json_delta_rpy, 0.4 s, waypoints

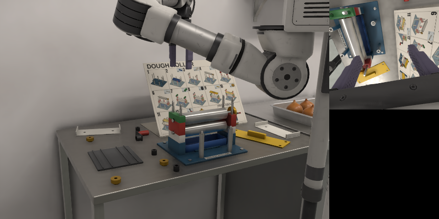R 554 -290 277, -1 0 -100, 77 -64 -1, 85. Base. Camera 266 776 400, 30 -92 -25, -95 -31 0

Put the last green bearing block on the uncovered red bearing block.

{"arm": {"position": {"x": 30.4, "y": -145.1, "z": 30.7}, "rotation": {"roll": -0.3, "pitch": -0.3, "yaw": 5.9}}}
